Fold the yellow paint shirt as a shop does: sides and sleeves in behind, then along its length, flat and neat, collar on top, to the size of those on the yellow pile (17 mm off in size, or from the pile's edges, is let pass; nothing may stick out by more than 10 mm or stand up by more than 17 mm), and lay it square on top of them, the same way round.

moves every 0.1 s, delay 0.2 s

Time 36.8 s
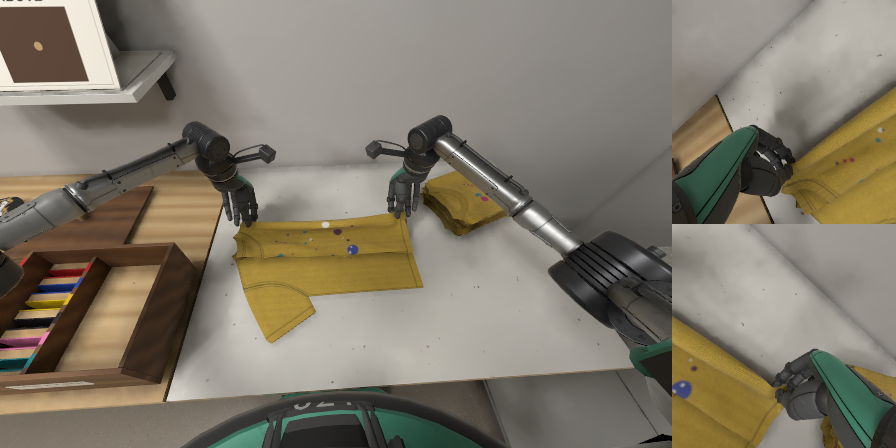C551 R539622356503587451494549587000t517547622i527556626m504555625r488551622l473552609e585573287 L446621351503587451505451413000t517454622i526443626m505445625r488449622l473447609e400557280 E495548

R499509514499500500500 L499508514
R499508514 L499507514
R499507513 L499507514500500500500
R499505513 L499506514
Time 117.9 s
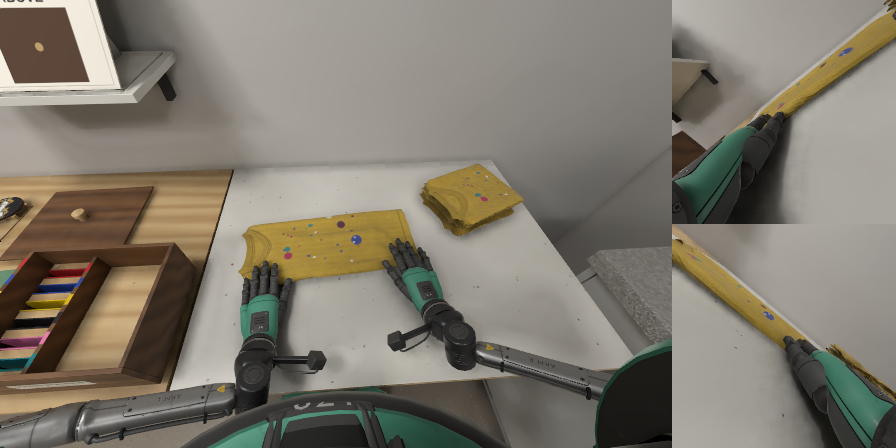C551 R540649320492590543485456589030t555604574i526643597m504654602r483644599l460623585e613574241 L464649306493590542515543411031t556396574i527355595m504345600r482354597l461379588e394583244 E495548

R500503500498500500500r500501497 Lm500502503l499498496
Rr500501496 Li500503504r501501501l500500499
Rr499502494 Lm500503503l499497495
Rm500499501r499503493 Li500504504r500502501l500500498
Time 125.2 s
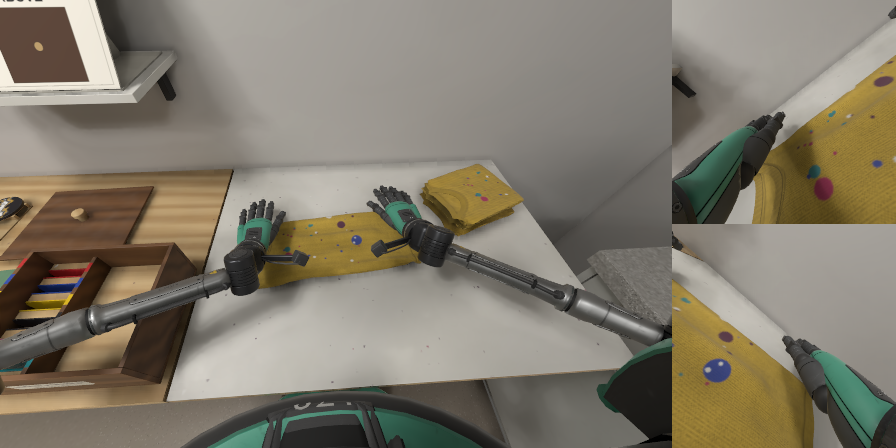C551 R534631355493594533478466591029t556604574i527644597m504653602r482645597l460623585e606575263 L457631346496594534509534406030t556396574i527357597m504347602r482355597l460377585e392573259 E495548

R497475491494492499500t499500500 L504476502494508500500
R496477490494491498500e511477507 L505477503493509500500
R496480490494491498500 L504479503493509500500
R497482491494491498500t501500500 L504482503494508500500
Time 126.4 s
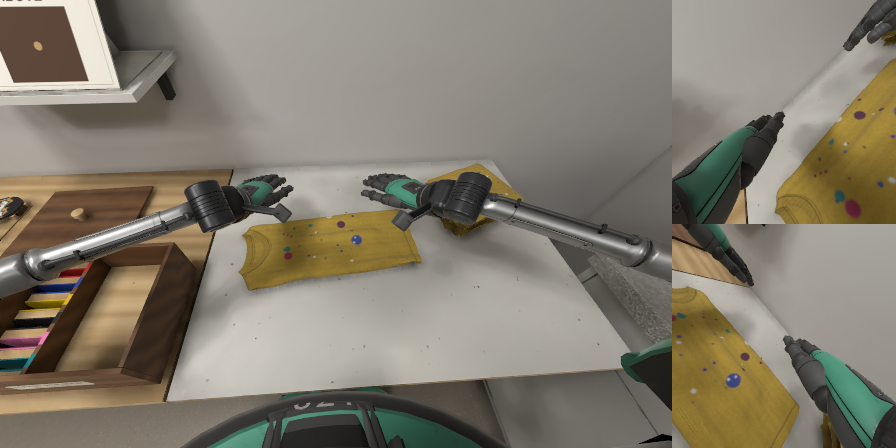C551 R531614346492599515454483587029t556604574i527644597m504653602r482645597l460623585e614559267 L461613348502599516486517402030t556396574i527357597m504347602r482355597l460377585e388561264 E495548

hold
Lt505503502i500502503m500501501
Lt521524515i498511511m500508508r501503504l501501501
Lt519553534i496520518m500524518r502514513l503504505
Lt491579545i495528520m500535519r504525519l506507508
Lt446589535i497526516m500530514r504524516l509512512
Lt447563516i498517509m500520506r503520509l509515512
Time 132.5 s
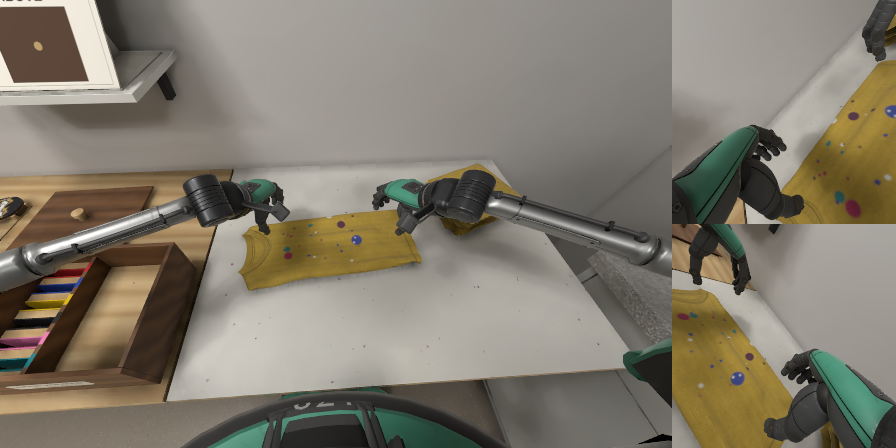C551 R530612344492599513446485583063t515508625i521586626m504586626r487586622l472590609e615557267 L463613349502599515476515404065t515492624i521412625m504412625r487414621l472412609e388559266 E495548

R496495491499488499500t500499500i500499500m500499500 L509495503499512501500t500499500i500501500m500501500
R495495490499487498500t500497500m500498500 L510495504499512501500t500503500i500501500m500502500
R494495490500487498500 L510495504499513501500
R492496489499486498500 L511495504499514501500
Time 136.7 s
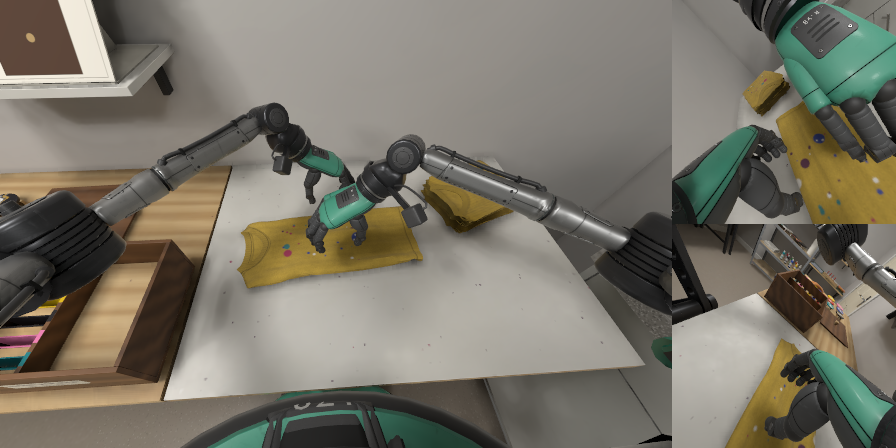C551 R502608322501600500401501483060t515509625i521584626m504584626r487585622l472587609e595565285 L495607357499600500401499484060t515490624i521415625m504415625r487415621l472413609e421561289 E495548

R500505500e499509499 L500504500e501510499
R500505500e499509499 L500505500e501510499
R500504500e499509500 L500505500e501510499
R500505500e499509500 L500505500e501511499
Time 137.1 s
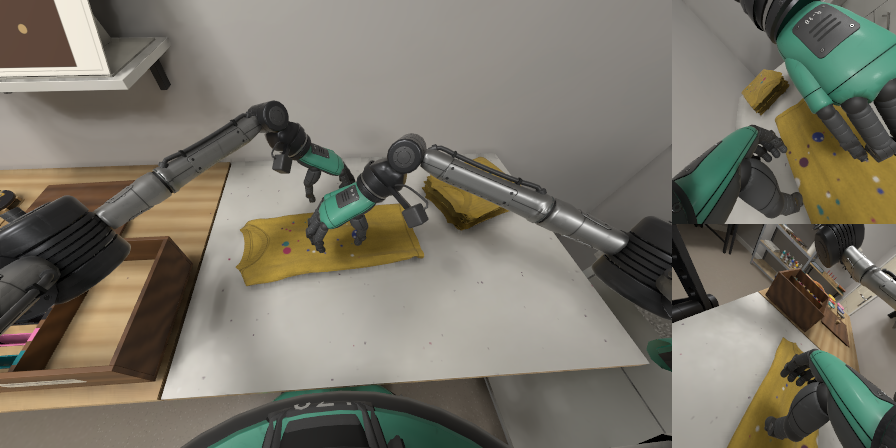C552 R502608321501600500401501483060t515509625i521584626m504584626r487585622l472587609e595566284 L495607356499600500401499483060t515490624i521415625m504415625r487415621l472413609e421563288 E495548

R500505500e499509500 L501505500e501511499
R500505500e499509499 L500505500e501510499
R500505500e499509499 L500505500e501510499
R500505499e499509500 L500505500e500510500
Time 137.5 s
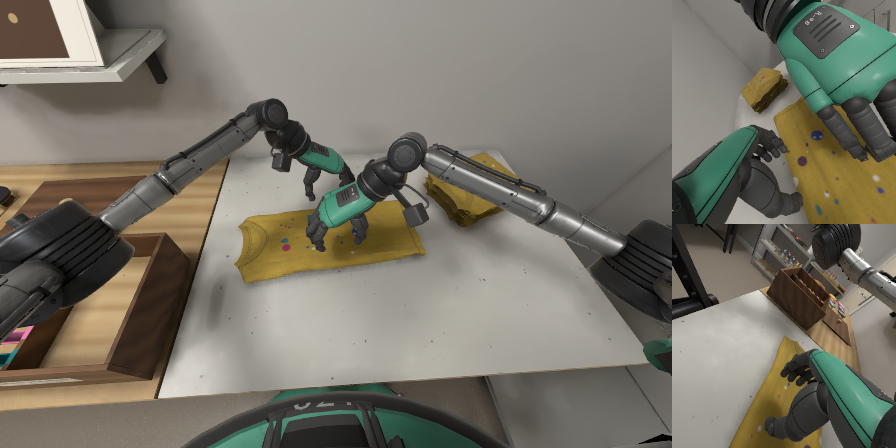C552 R502607320501600500401501483060t515509625i521584626m504584626r487585622l472587609e595567283 L496607356499600500401499484060t515490624i521415625m504415625r487415621l472413609e422564287 E495548

R499506499e499509500 L500505499e500510500
R500505500e499509500 L500505500e500510499
R500504500e499508499 L500504500e501510499
R500505500e499509499 L500505500e501510499
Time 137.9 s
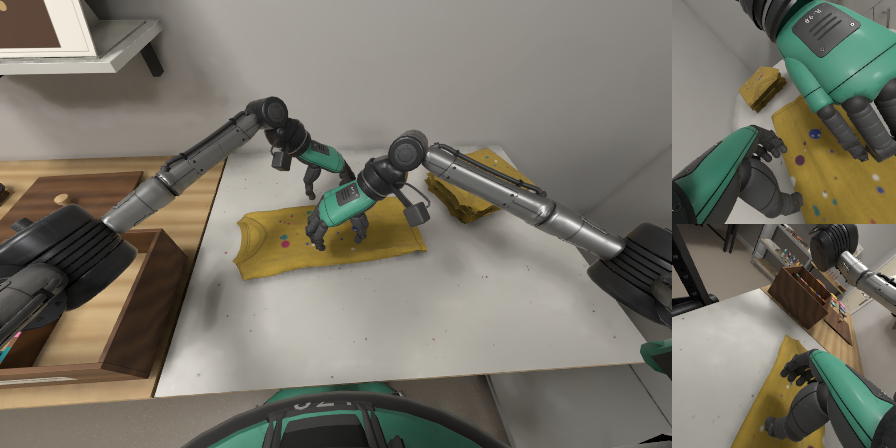C553 R502607319501600500401501483060t515509625i521584626m504584626r487585622l472587609e595568282 L495607355499600500401499484060t515490624i521415625m504415625r487415621l472413609e422566286 E495548

R500505500e499508500 L500504500e501509499
R500505500e500508500 L500505500e501509500
R500504500e500508499 L500505500e501509499
R500504500e499508499 L500504500e501508499
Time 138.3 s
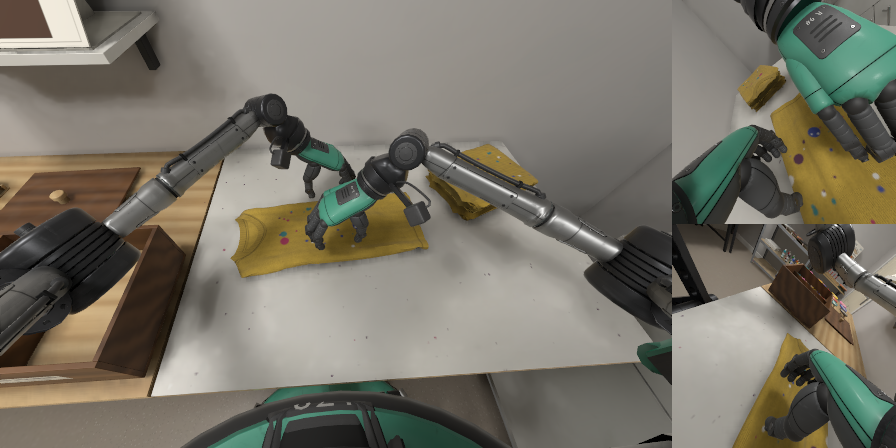C553 R502607318501600500401501483060t515509625i521584626m504584626r487585622l472587609e594569281 L496607354499600499401499484060t515490624i521415625m504415625r487415621l472413609e423567286 E495548

R500504500e499507499 L500503500e501507499
R500504499e500506500 L500503499e501507499
R500503499e500506500 L500503500e501507499
R500502500e500506500 L500503500e501507499
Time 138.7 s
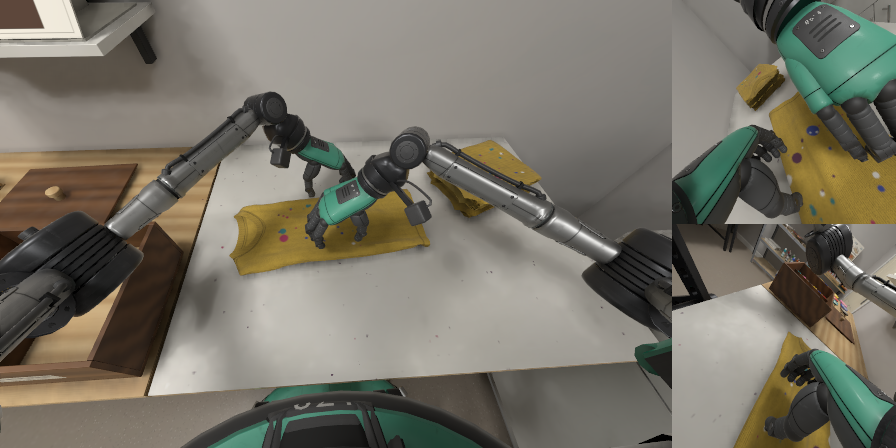C553 R502606318501600500401501483060t515509625i521584626m504584626r487585622l472587609e594570281 L496606353499600500401499484060t515490624i521415625m504415625r487415621l472413609e424568285 E495548

R500503500e499506499 L501503500e501506499
Re499505499 L501502500e501505499
R500502499 L500501500e501504499
Le501505499
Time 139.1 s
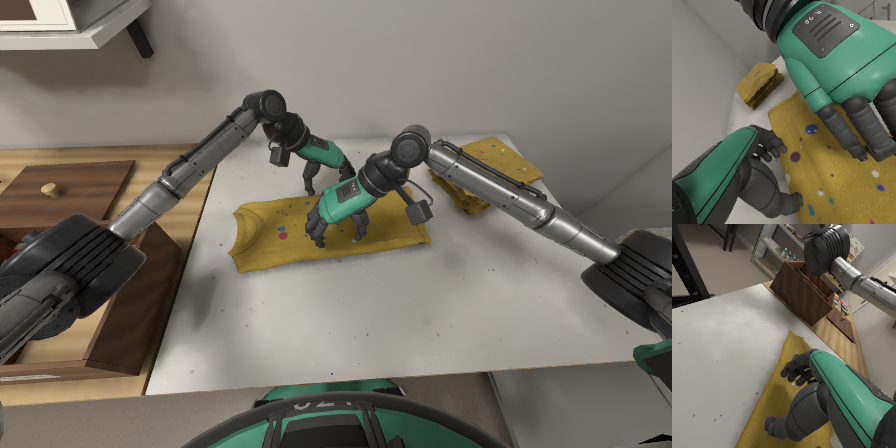C554 R502606317501600500401501483060t515509625i521584626m504584626r487585622l472587609e594571280 L496606353499600499401499484060t515490624i521415625m504415625r487415621l472413609e424569284 E495548

R500501500
L500501500
L500500500
hold
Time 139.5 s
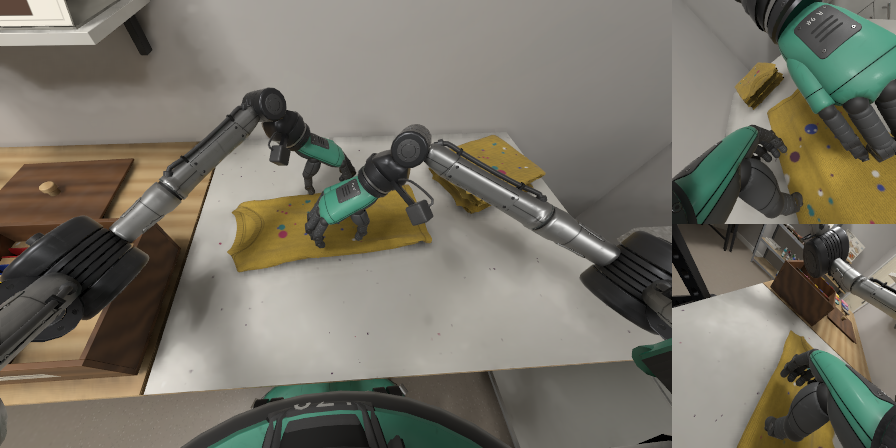C554 R502606317501600500401501483060t515509625i521584626m504584626r487585622l472587609e594571279 L496606352499600499401499484060t515490624i521415625m504415625r487415621l472413609e425570284 E495548

hold
hold
Le492491502
L500500499e487483505
Re498503498 Le485479507
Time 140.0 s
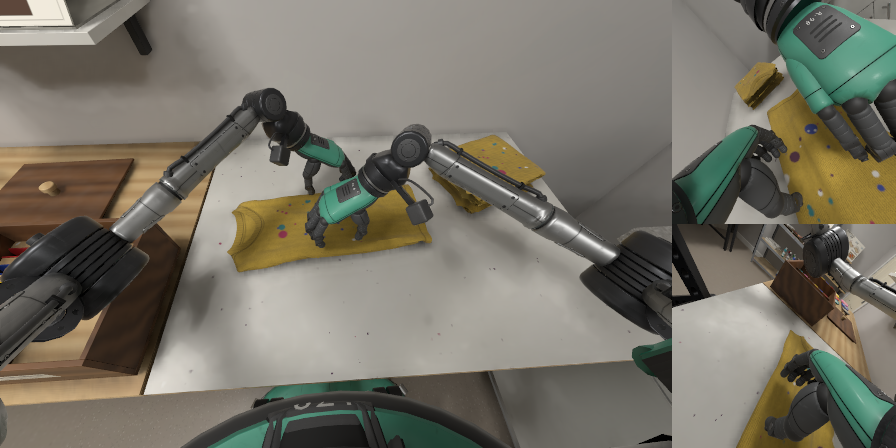C554 R502606317501600500401501483060t515509625i521584626m504584626r487585622l472587609e594571280 L496606352499600499401499484060t515490624i521415625m504415625r487415621l472413609e424569284 E495548

Le487479506
L500501500e489480506
Le493486504
hold
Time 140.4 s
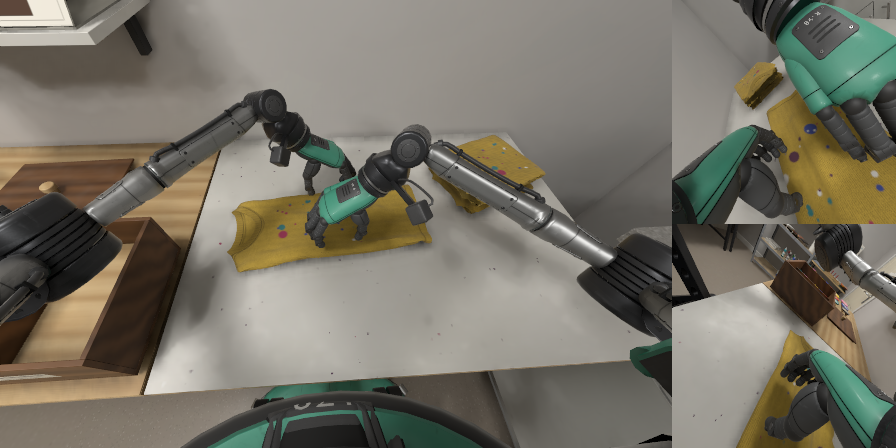C554 R502606317501600500401501483060t515509625i521584626m504584626r487585622l472587609e594572279 L496606352499600500401499484060t515490624i521415625m504415625r487415621l472413609e419560287 E495548

hold
hold
R500501500t500501500r500498500l500497500 L500500499t500499500r500502500l500503500
R499503501t500507500i500496500m500498500 L500502499t500492500i500504500m500502500
R499506501500500501500t500501500i500498500 L500505499500500499500t500498500i500502500
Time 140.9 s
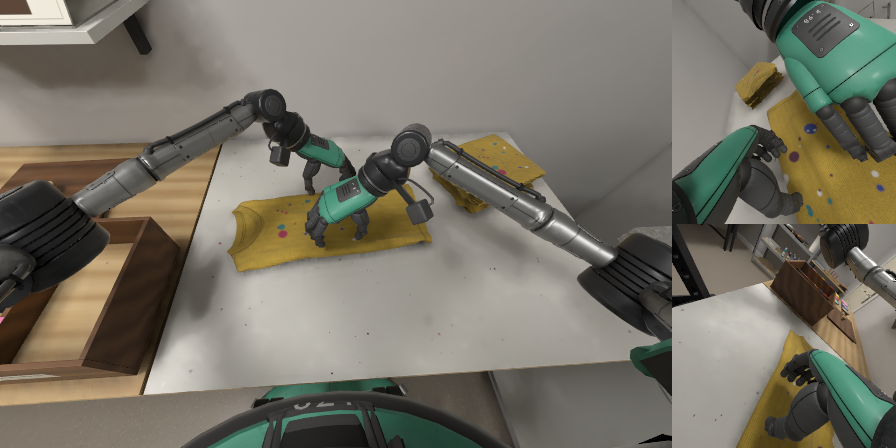C554 R502606317501600500401501483060t515509625i521584626m504584626r487584622l472586609e594572279 L496606352499600500401499484060t515490624i521415625m504415625r487416621l472414609e418558287 E495548

R499508502t500506500i500496500m500497500 L500507499t500494500i500503500m500502500
R500509503t500499500i500501500m500499500 L500507499t500502500i501500500
R499509503 L500506499m500501500
R499507502 L500505499
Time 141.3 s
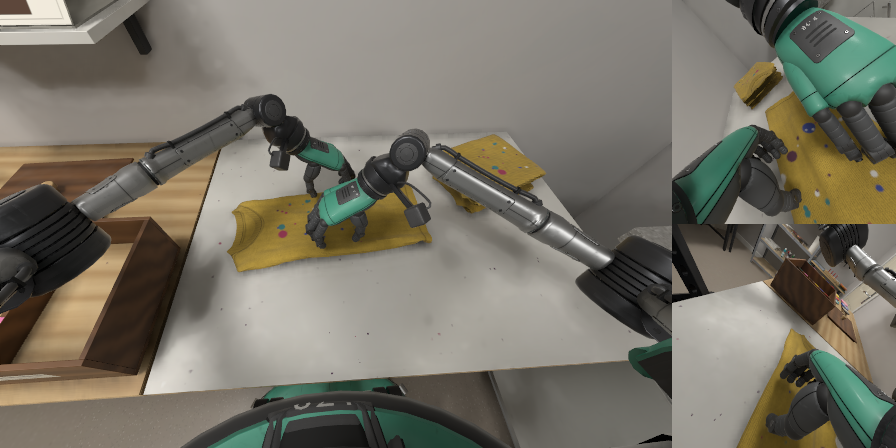C554 R502609318500600500401500483052t515514625i521580626m504582626r487583622l472584609e593573279 L496608352500600500401500484052t515485625i521418625m504417625r487417621l472416609e418560287 E495548

R499504501 L500504499
R500502500
hold
hold
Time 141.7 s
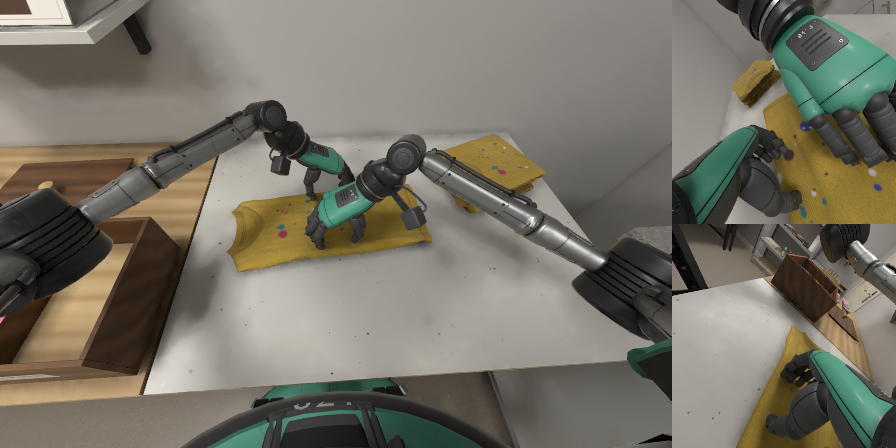C554 R501611318500600500401500483055t515512625i521582626m504582626r487583622l472584609e592574278 L496610352500600500401500484055t515488624i521418625m504418625r487417621l472416609e418560286 E495548

hold
R500500500 L500500500
R500502500 L500502500
R500503500 L500503500
R500503500 L500503500
R500503500 L500503500
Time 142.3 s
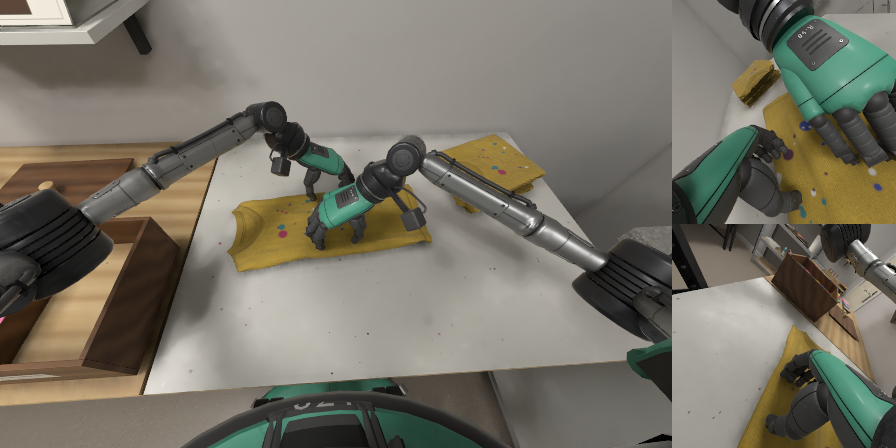C554 R501612318500600500401500483055t515512625i521582626m504582626r487583622l472584609e593574278 L496611352500600500401500484055t515488624i521418625m504418625r487417621l472416609e418561286 E495548

R500504500 L500504500
R500504500 L500504499
R500503500 L500503499
R500503499 L500503500
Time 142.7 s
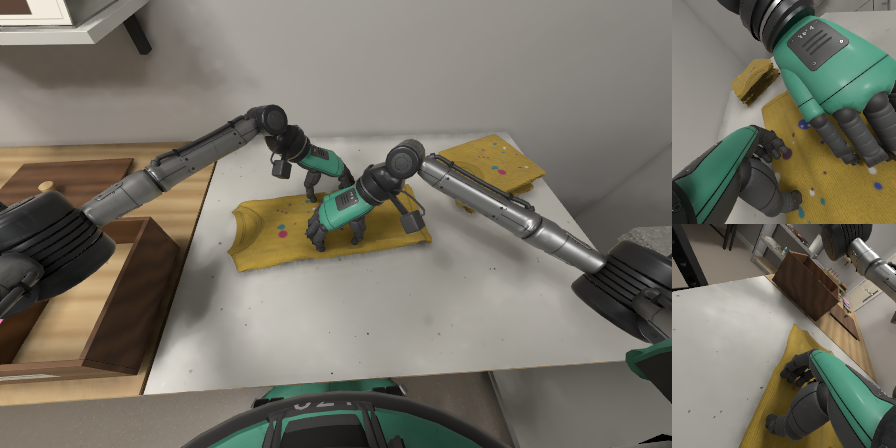C554 R501614318500600500401500483055t515512625i521582626m504582626r487583622l472584609e592574278 L496612352500600500401500484055t515488624i521418625m504418625r487417621l472416609e418561286 E495548

R500503499 L500503500
R500503500499500500500 L500503500
hold
Ri501500500
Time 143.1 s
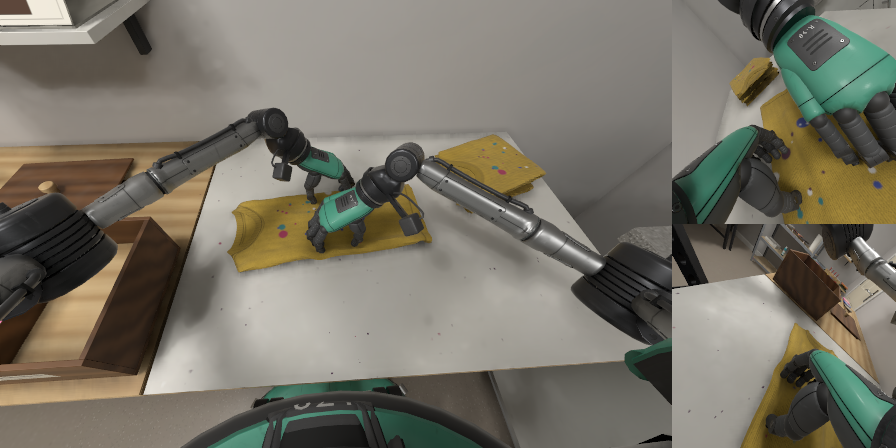C554 R501614318500600500401500483055t515512625i521582626m504582626r487583622l472584609e592575278 L496613352500600500401500484055t515488624i521418625m504418625r487417621l472416609e419562286 E495548

Li499500500
hold
Rm499500500 Lt500501500
Li500501500
Rt499500500
Rt499500499
L500501500
R500502500 L500502500
R500503500
Ri499500499m500500499 L500503500
L500503500500500500500
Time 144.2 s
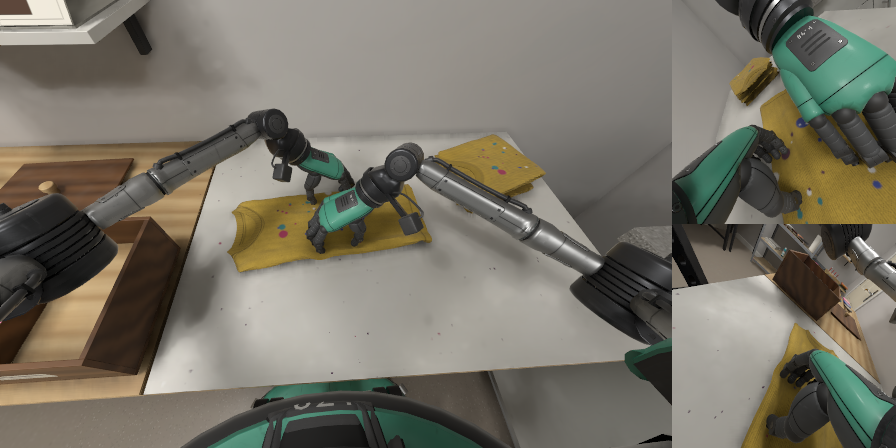C554 R501615318499600500401499483055t515512624i521582625m504582625r487583622l472584609e592575278 L496613352500600500401500484055t515488624i521418625m504418625r487417621l472416609e419562286 E495548

R500503500m501501500
Rt500500501 L499503500t501500500
R500503500500500500500t501501501i500499501r500499500l500498500 Li500501500l500502500
Rt501504501i500498501m500500501r500495500l500495500 Lt501496500i500502500m500501500r500506500l500505500
Rt501512499i500494500m500498500r500494500 L500504500t501489499i500506500m500503500r500507500l500505500
R501504500t501520497i500491499m500496500 Lt501481497i500510499m500505499l500504500
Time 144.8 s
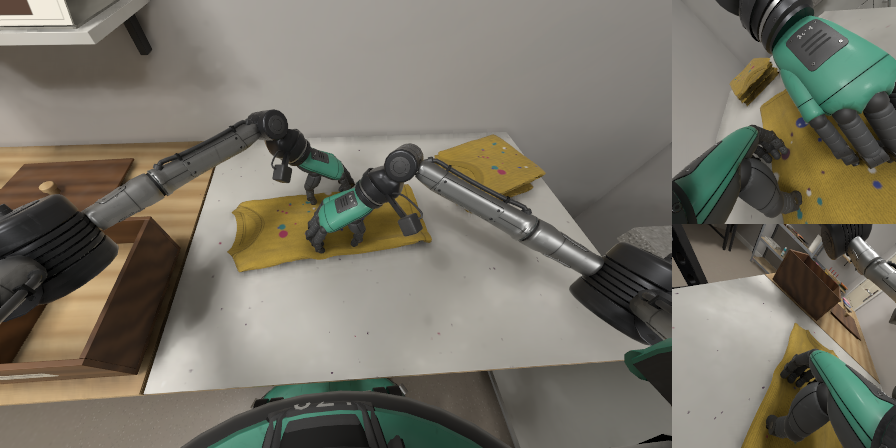C554 R501615319499600500401499483055t515512625i521581625m504581625r487581622l472582609e592575278 L496614352501600500401501484054t515488624i521419625m504419625r487419621l472418609e419562286 E495548

Rt501520497i500490499m500495500r500496500l501497500 Lt501483498i500510499m500506500r500504500l500503500
R501503501t501514497i500491499m500494499r500495500l501495500 L499503500t501488498i500509499m500506500r500505500l500505500
Rt500504500m500495500r500494500l500494500 Lt500497500i500505500r500506500l500506500
Rt500499501i500497500r500496500 L499503500t500501500i500502500r500503500l500503500
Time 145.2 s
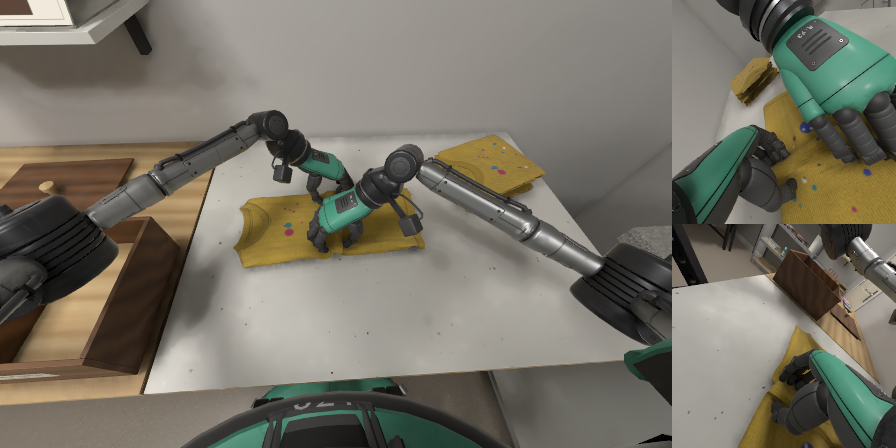C554 R501615318499600500401499483026t516532622i521572624m504576624r487575622l473577609e592575278 L496614352501600500401501484028t516470622i521428625m504425624r487426621l472424609e419562286 E495548

R500503500t500492502i500502501m500500501r500501500l500501501 Lt499507502i500498501m500499501r500499500l500499500
Rt499487502i500505501m500503501r500505500l500504500 Lt499511502i500495501m500497501r500495500l501495500
Rt499487502i500506501l500504500 Lt499511502r500495500
Rt499488502i501506501m500503501l500503500 Lt500510501i500494500m500497501l500497500
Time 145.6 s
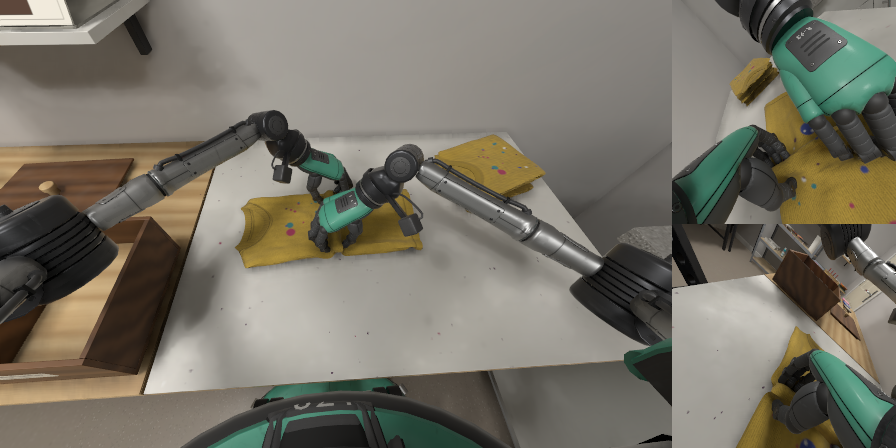C554 R501615319499600500401499483029t516527623i521571625m504573624r487573622l472576609e592575278 L496614352501600500401501484032t515474623i521429625m504427625r487427621l472425609e419562286 E495548

R501504500t500490501i501505501 Lt500508501i500495500
Ri501504501m500502501 Li500496500
Rt500496500i500502500r500499500 Lt500502500l500501500
R501504500t501503500i500499500m499500500r500495500l500494500 Lt500497499i500501500m500500501r500505500l500505500
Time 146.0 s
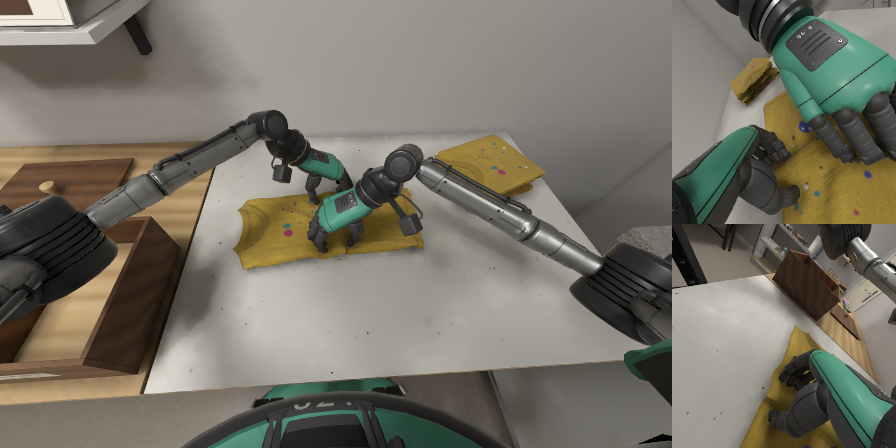C554 R501615319499600500401499483044t515517624i521576626m504576625r487576622l472579609e592575278 L496614352501600500401501484043t515483625i521424625m504425625r487424621l472422609e419562286 E495548

Rt501510499i500495499m500498500r500494500l500493500 Lt501490499i500504500m500502500
Rt501517497i500492498m500496499 Lt501483497i500507499m500504499l500504500
R501503501t501519496i500490498m500495499 Lt501481496i500509499m500505499r500502500
Rt502518495i499490498m500494499r500498500l500498500 Lt501482495i500510498m500506499r500503500l500503500
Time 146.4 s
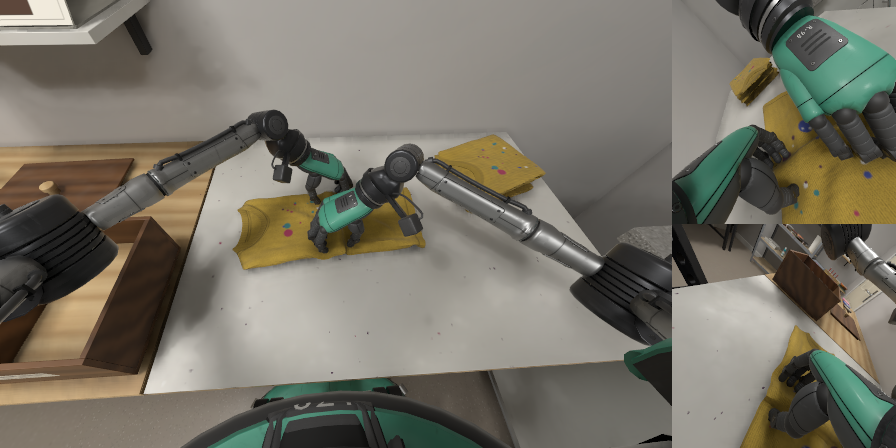C554 R501615318499600500401499483032t515525623i521571625m504574625r487570622l472572609e592575278 L496614352501600500401501484032t515474623i521427625m504427625r487429621l472427609e419562286 E495548

R501503500t501510498r500497500l500497500 Lt501491498i500507499r500504500l500504500
Ri500495500m500496500r500496500l500496500 Lt500497500i500505500m500504500r500505500l500505500
Rt500498502i500498501m500498501r500496500l500496500 Lt500503502i500502501m500502501r500504500
R501503500t499496502i500499501r500496500l501496500 L499503500t500504502i500501500r500504500l501503500
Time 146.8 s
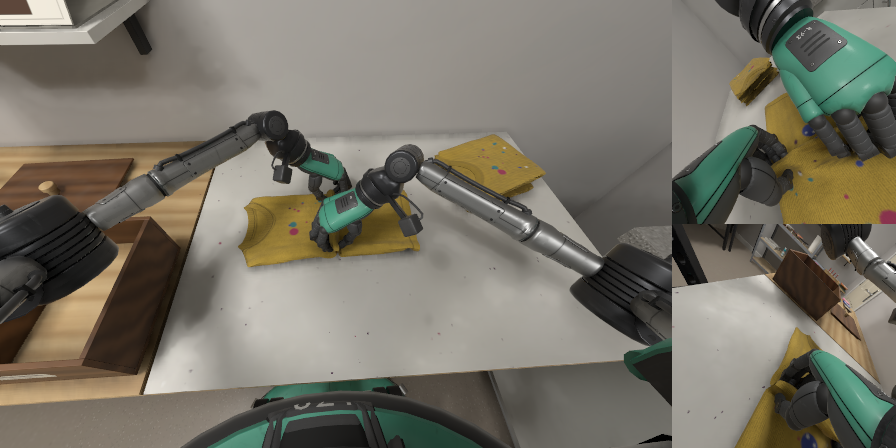C554 R501615318499600500401499483010t516540620i520564623m504568624r487567622l472569609e592575278 L496614352501600500401501484011t516460620i521435624m504433624r487433621l472431609e419562286 E495548

Rt499495502r500497500l501497500 L499504501t500505502r500503500l501503500
R501504500t499495501i500501500r500499500 Lt499505501i500499500r500501500l500502500
Rt499494502i500502501r500501500l500501500 Lt499509502i500496501m500498501r500497500l500497500
Rt500493502r500503500l500503500 Li500499501m500500501
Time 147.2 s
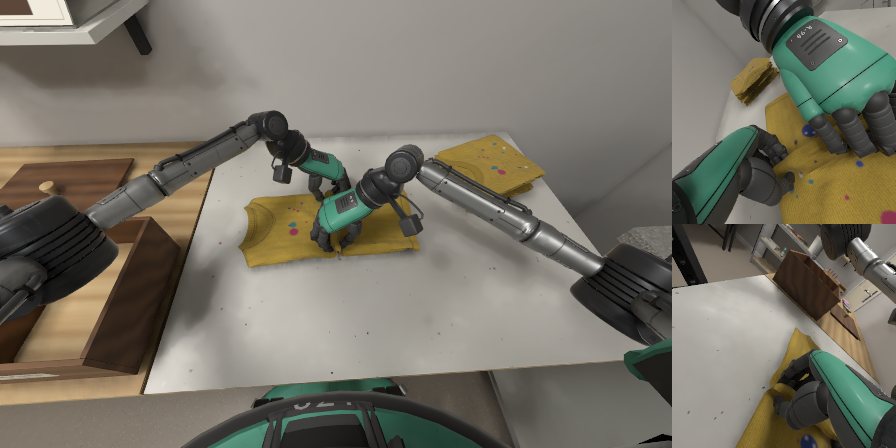C554 R501615319499600500401499483014t516535622i520563624m504566624r487563622l473565609e592575278 L496614352501600500401501484015t516465622i521435624m504434624r487437621l473435609e419562286 E495548

Rt500493502i501503501m500499501l500503500 Lt500502501i500498501m500499501r500501500l500501500
Rt500494502 Lt500495499i500501500m500501500
Rm500501501r500499500l500499500 L499504500t501490498i500503500
Rt500498500m500501500r500497500l500497500 Lt501484495i500507498m500504499
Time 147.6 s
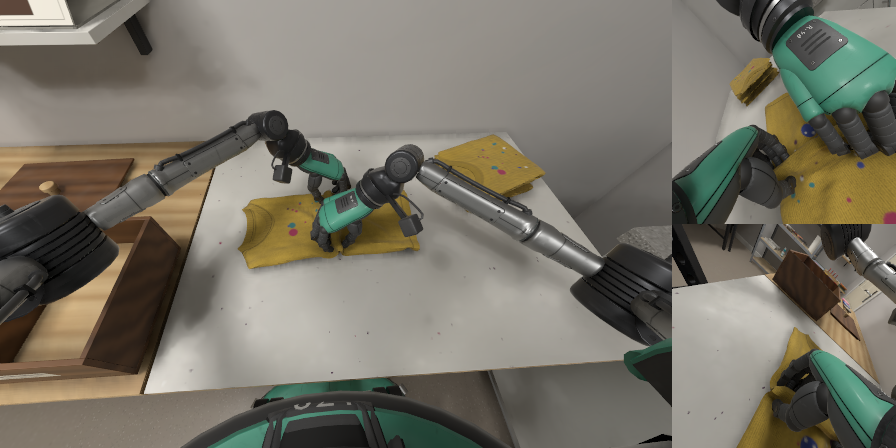C554 R501615319499600500401499483019t515531624i521564625m504566625r487566622l473568609e592575278 L496614352501600500401501484018t515468623i521435625m504434625r487436621l472434609e419562286 E495548

R501504501t500506499i500497500m500498500r500495500l500495500 Lt502483494i500509498m500505499r500501500l500501500
Rt501512497i500494499m500496499 Lt501488496r500502500
Rt501516495i499492498m500495499 Lt501493498i499505499l500502500
Rt502520492i499489496m500494498r500498500l500498500 Lt501490496i499507498m500504499r500502500
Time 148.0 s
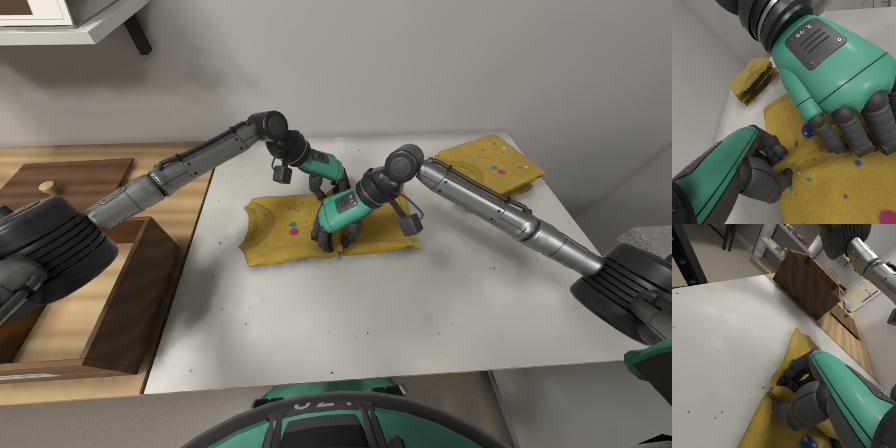C554 R501615319499600500401499483009t516538622i521561625m504564624r487561622l473563609e592575278 L496614352501600500401501484005t516457621i521438624m504437624r487438621l472436609e419562286 E495548

Rt502515494r500498500 Lt501490496r500502500l500502500
Rt503521490i500487495m501494498l500498500 Lt503481491i500513496m500507498
Rt503523489i500485495m501493498r500498500 Lt503478489i500514495m500507498
Rt503523488l500499500 Lt503477489i499515495m500507498r500501500l500501500
R501504500t503523488i499484494m500493498r500498500l500499500 Lm501508498r500501500
Rt502524488i499483494m500493498r500498499l500498500 Lt503477488r500502500l500502500
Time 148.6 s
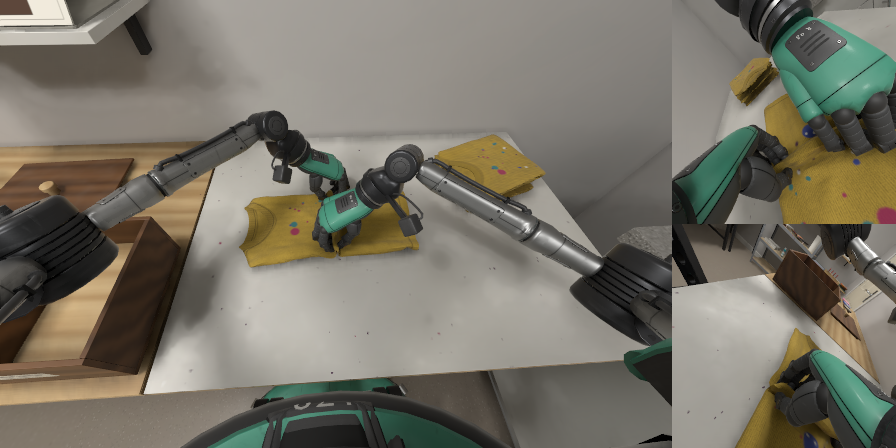C554 R501615319499600500401499483003t517542621i522560624m505560624r487559622l472560609e592575278 L496614352501600500401501484003t516456621i521439624m504439624r487441621l472439609e419562286 E495548

Rr500498499 Lt503476487i499517494m501509497r500502500
Rt503525487m500492497r500498500l500498500 Lm500509497
Ri498482493r500498500 Li500517494r500501500l500501500
Lr500501500
Rt502526487r500498499
Lr500501500l501501500
Lt503475487
Rm501492497l500499500
Ri499481493r501498500 Lm500509497
Li499518494r500501500
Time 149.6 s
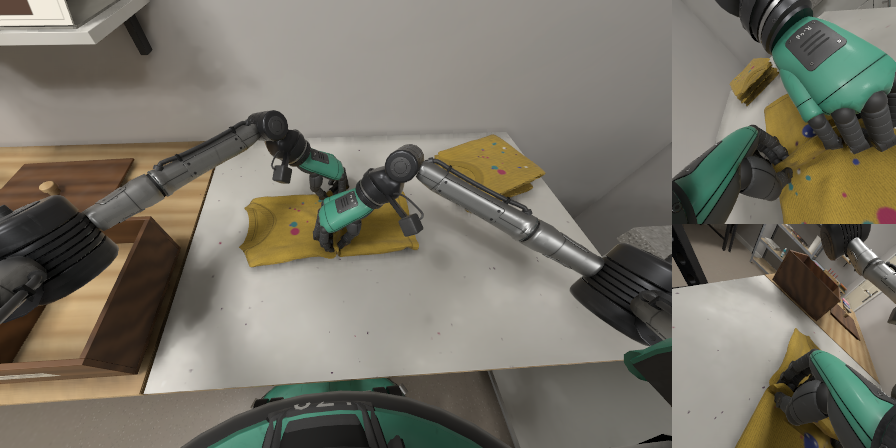C554 R501615319499600500401499483002t516542622i521560625m505559624r487556622l472557609e592575278 L496614352501600500401501484002t516456622i521439625m504440625r487443622l473442609e419562286 E495548

Li499518493
Rt503527486m500492497 Lt503474486m501509496l500501500
Li499518493m501510496r500501500
R501504500
R500501500m500491497r500498499l500499500 L499502501
R500499501500501498500 L499499501499499502500
R500495501i499480492 L499496501
R500492500500500499500t503528485r500498500 L499492501500500501500
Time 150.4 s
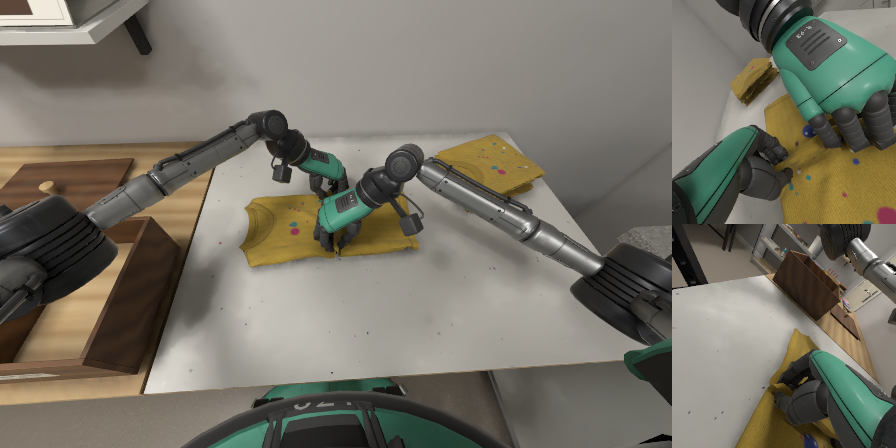C554 R501614318500600500401500484002t516542622i521560625m504558625r488555622l472556609e592575278 L496613352500600499401500483002t516457622i521439625m504440625r487444622l473443609e419562286 E495548

R500489500 L499489501
R500488499r500498500 L499488500
R499487499 L498488500r500501500
R498487499 L497487500
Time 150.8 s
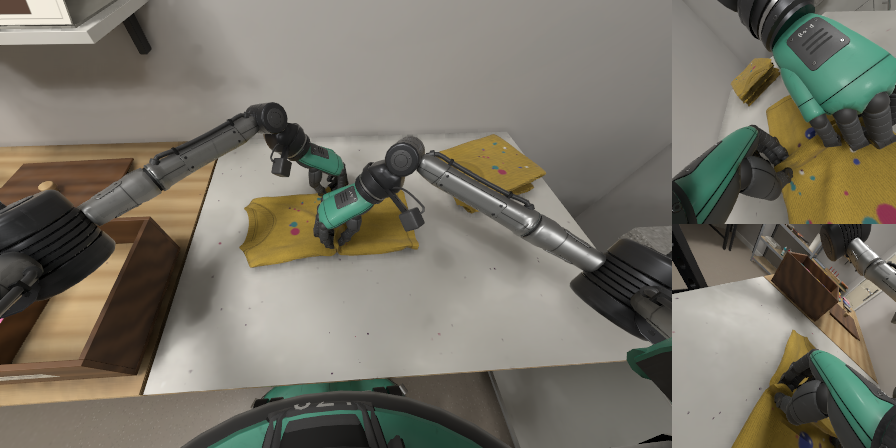C554 R501611318501600500401500483002t516542622i519560625m504558625r487555622l472556609e592574279 L495610352499600500401499483002t516457622i521439625m504440625r487444622l473443609e418560286 E495548

R496486500 L496486500
R495486499 L495485499
R493486498 L494485499
R492486498 L493485498
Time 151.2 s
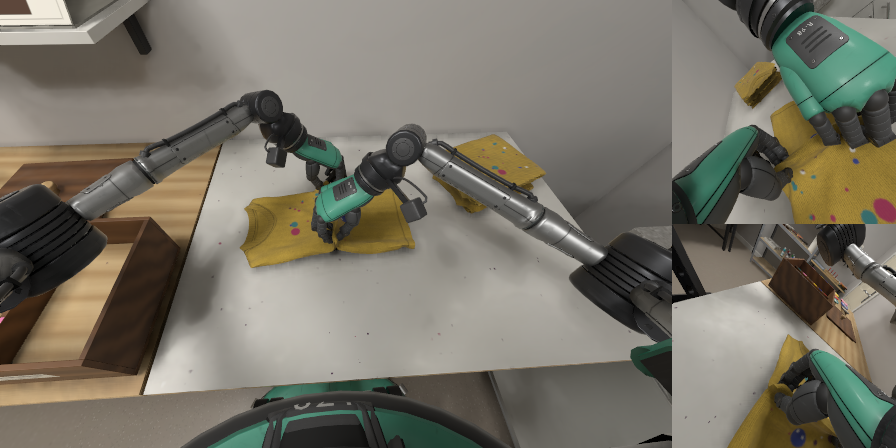C554 R500605318501600500401501484002t516542622i519560625m504558625r487554622l472556609e591572280 L494604352499600500401499483002t516457622i521439625m504440625r487445622l473443609e416559286 E495548

R492485499 L493486499
R493486498 L493486499
R493486498 L493487499
R493487499 L492487498
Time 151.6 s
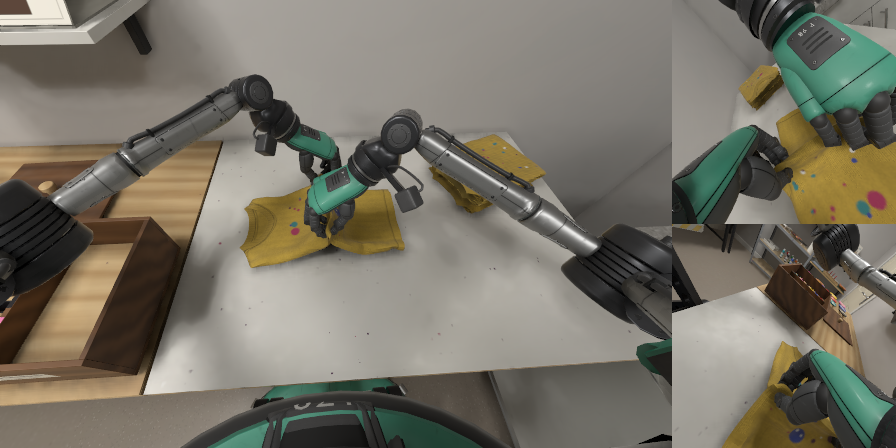C554 R497599318501600500401501483002t516542622i519560625m504558625r487554622l472556609e589571283 L491598351499600500401499483002t516457622i521439625m504440625r487445622l473443609e414557286 E495548

R492488499 L492488498
R492489498 L492488499
R492489498 L493489499e494492499
R493490498 L494490499
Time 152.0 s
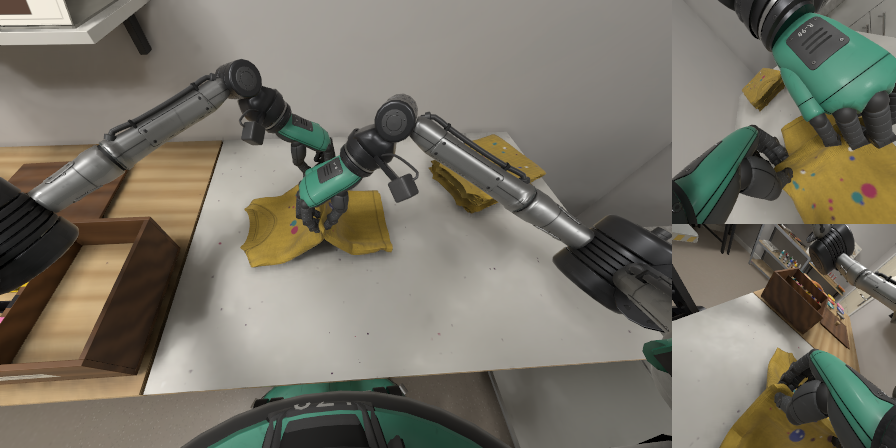C554 R494594317501600500401501483002t516542622i519560625m504558625r487554622l472556609e586570286 L488593351500600500401499483002t516457622i521439625m504440625r487445622l473443609e411555285 E495548

R494492499 L494492499
R494493499 L494494498
R495494499 L495494499
R496495499 L496495499
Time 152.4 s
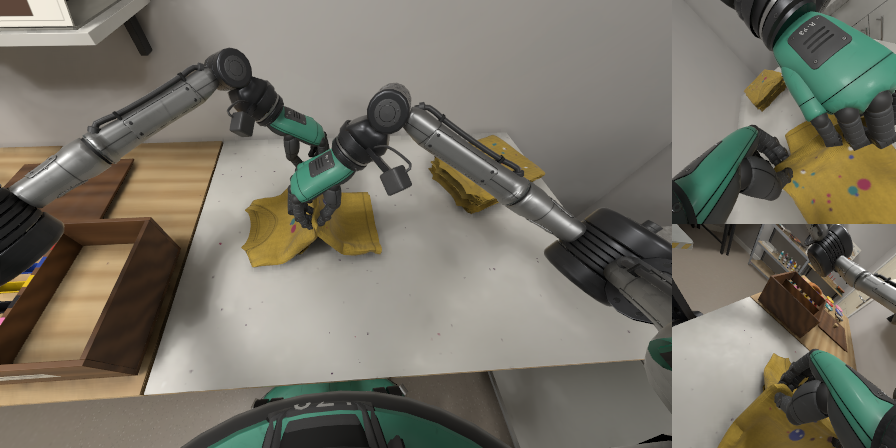C554 R491591317501600500401501483002t516542622i519560625m504558625r487554622l472556609e584569288 L485590351500600500401500483002t516457622i521439625m504440625r487445622l473443609e409553285 E495548

L498497500
hold
hold
hold
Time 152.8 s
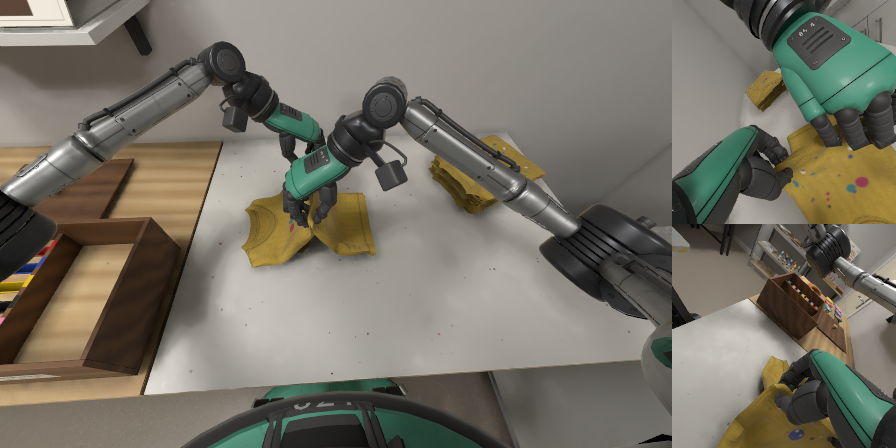C554 R490590317501600500401501483002t516542622i519560625m504558625r487554622l472556609e583569288 L484589350500600500401500483002t516457622i521439625m504440625r487445622l473443609e408553285 E495548

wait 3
R499498499 L498497499
R497495499500500501500 L497495499
R495493499 L495494499
R495493499 L495493499
R494492498 L494492499
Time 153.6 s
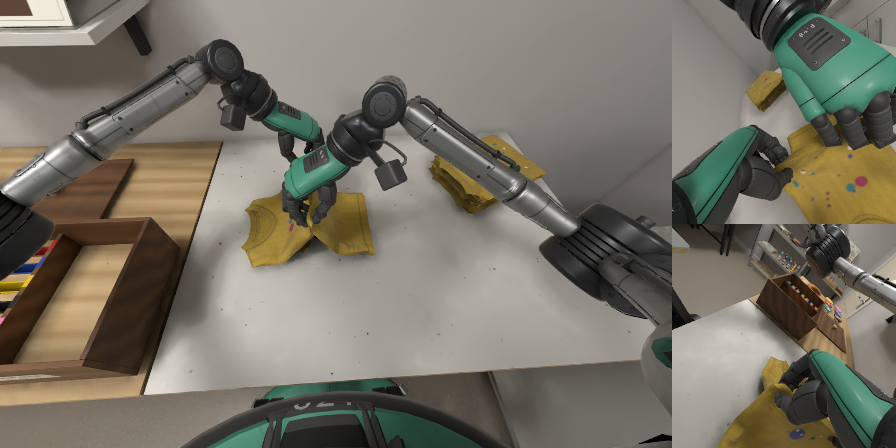C554 R489588316500600500401500483002t516542622i519560625m504558625r487554622l472556609e582569289 L483588350499600500401499483002t516457622i521439625m504440625r487445622l473443609e407552284 E495548

R494491498 L494491498
R493490498 L493490498
R493490498 L493489498
R492489498 L492489498
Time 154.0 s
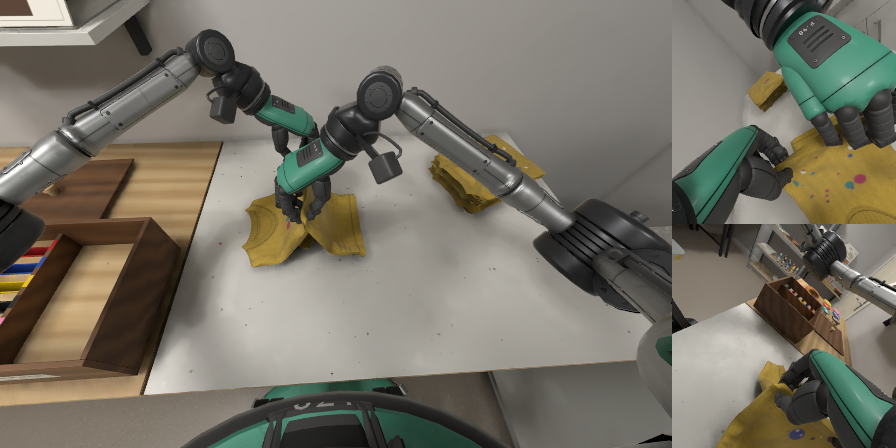C554 R486585316500600500401500483002t516542622i519560625m504558625r487554622l472556609e580568291 L481584350500600500401500483002t516457622i521439625m504440625r487445622l473443609e406551284 E495548

R492488498 L492488498
R491487498 L492487498
R491486498 L492487499
R491486498 L491487499
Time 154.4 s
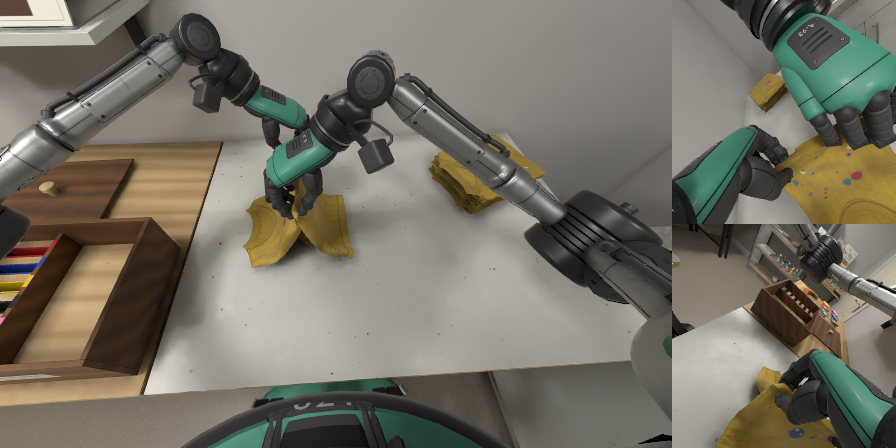C554 R483580315500600500401500484002t516542622i519560625m504558625r487554622l472556609e577566293 L477579349500600500401500483002t516457622i521439625m504440625r487445622l473443609e404549283 E495548

R492486498 L491486498
R491486498 L490486498
R490486498 L490486498
R490486498 L491486498
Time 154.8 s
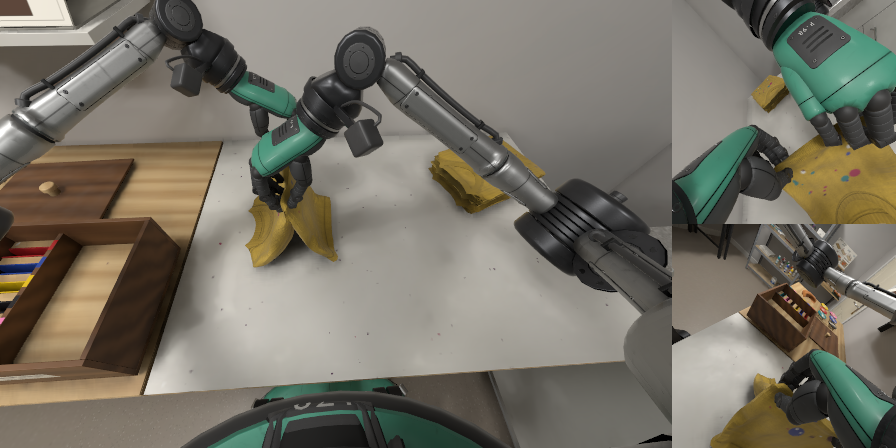C554 R480576315500600500401500483002t516542622i519560625m504558625r487554622l472556609e573564296 L474574348500600500401500483002t516457622i521439625m504440625r487445622l473443609e402547282 E495548

R492486498 L492486498
R494486498 L494486499
R495486498 L495486499500500500500
R497487499 L497487500
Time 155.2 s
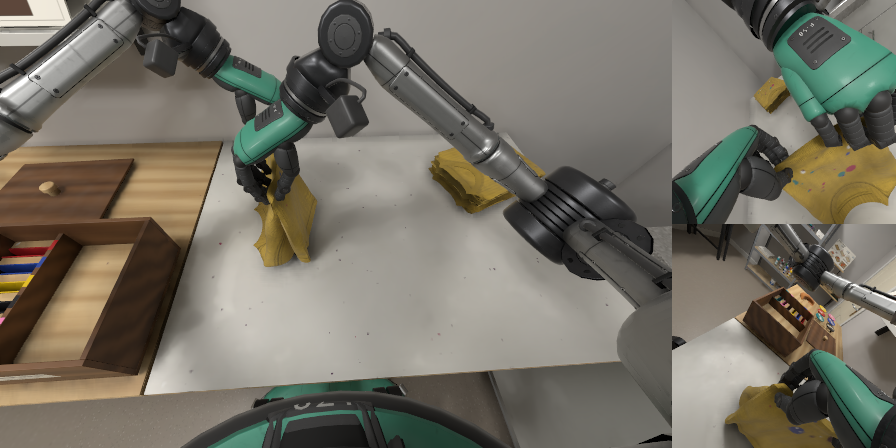C554 R476570314500600500401500483002t516542622i519560625m504558625r487554622l472556609e569561298 L471569348500600500401500483002t516457622i521439625m504440625r487445622l473443609e400545282 E495548

R498487499 L497487500
R498488499 L498488500
R498488499 L498488499e499492501
R499489500 L499490499e499492501
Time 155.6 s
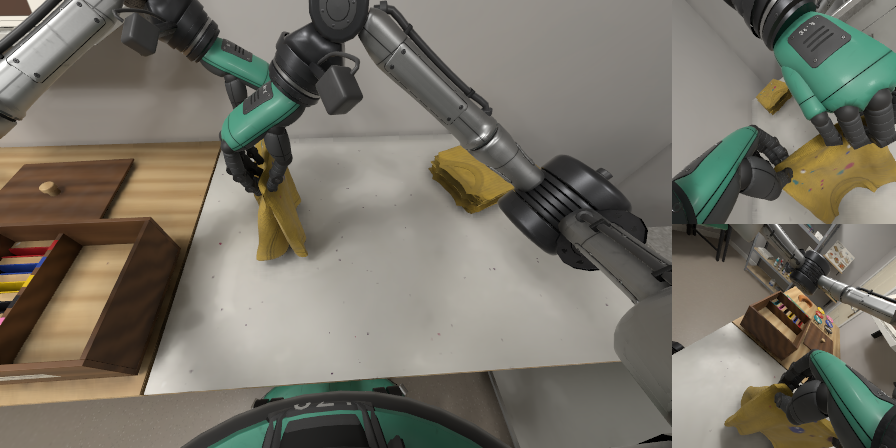C554 R475565314500600500401500483002t516542622i519560625m504558625r487554622l472556609e567558300 L469564348500600500401500483002t516457622i521439625m504440625r487445622l473443609e400543282 E495548

R499490500 L499490500
R500492499 L500492500
R500493499 L500493500
L500496500
